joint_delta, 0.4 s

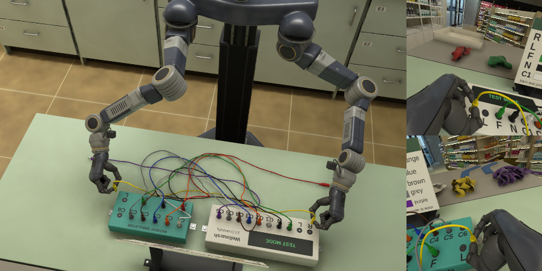R joints -2 93 122 71 -43 -69 -52, 643 -328 87, 29 64 -71, 91 -42 -1, 1, tips 18 35 106, 19 57 108, 7 45 63, -10 43 56, -22 41 51. L joints 67 70 -88 69 97 -29 27, 651 345 102, 34 -66 -67, -90 -43 -4, 1, tips 18 -35 106, 19 -57 108, 7 -45 63, -10 -43 56, -22 -42 51. Torso joints 581. Base. Camera 1362 103 1427, -60 -10 -80, -18 98 1

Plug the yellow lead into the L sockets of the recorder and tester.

R461496503502520531506499t501509496i501492495m500500500r500500500l501499501 L461501489495466527559499t501490495i501508495m500500500r500500500l500500500 B500500500
